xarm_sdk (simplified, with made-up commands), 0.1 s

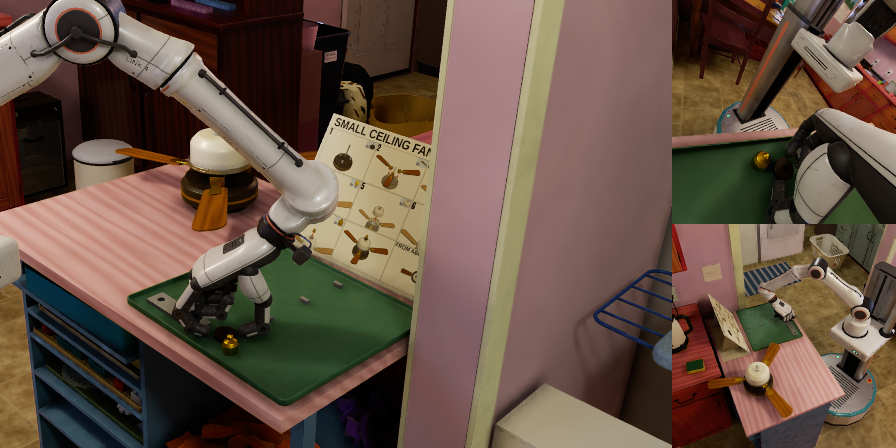R 257 -456 1, -1 0 -100, -45 89 0, 25, tips 23 34 154, 24 99 155, 8 62 105, -14 57 94, -30 56 84. Base. Camera -763 -1047 765, 84 33 -42, 39 -92 6
arm.set_servo_cartesian([257.1, -455.5, 1.2, 179.9, -0.4, -153.0])
arm.set_gripper_position(158)
arm.move_thumb(23.2, 33.8, 154.5)
arm.move_index(23.6, 98.9, 155.4)
arm.move_middle(8.3, 62.0, 105.4)
arm.move_ring(-14.1, 57.3, 93.7)
arm.move_little(-30.1, 55.6, 84.2)
base.move(0.0, 0.0, 0.0)

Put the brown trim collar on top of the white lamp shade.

arm.set_servo_cartesian([257.1, -456.0, -0.1, 180.1, -0.2, -152.9])
arm.set_gripper_position(154)
arm.move_thumb(23.6, 35.9, 154.5)
arm.move_index(23.6, 98.0, 156.2)
arm.move_ring(-14.2, 57.3, 93.0)
arm.move_little(-30.1, 56.0, 83.8)
